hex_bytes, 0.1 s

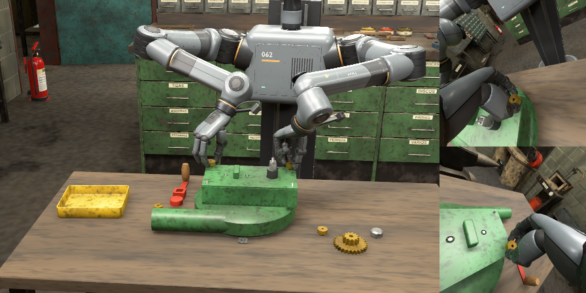R -22 628 1432, 1 100 1, -83 1 -56, 16, tips 16 31 123, 25 65 124, 6 63 124, -13 42 57. L 199 626 1412, 0 100 -1, 51 0 -86, 16, tips 16 -31 123, 25 -65 124, 6 -63 123, -13 -42 56. Base. Camera 763, 0 38 93, 100 0 0

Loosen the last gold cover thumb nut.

7FB7FE8017F87F2533FCA80080080080080080080080080080080080080480580C7F680152CFB87FF7F37F380080D80080080D7F37FE7F4802800800800
